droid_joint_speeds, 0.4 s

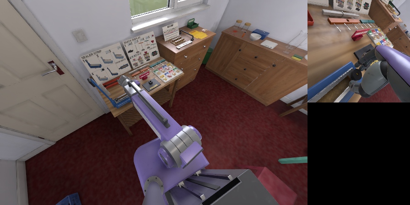R joints -11 83 87 -36 -70 74, 677 26 89, -1 0 -100, 58 -82 -1, 34, tips 15 23 122, 23 72 123, 6 72 123, -8 32 78, -18 32 70. Torso joints 664. Base. Camera 20 142 831, 49 -23 -84, -43 -90 0

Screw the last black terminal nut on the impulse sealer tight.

[0.37, -0.02, -0.090, 1.32, 0.90, -2.71, 0.63, 0.000, 0.000, 0.000, 0.000, 0.000, 0.000, 0.000, 0.000, 0.000, 0.000, 0.000, 0.000, 0.000, 0.000, 0.000, 0.000, 0.000, 0.000, 0.000]
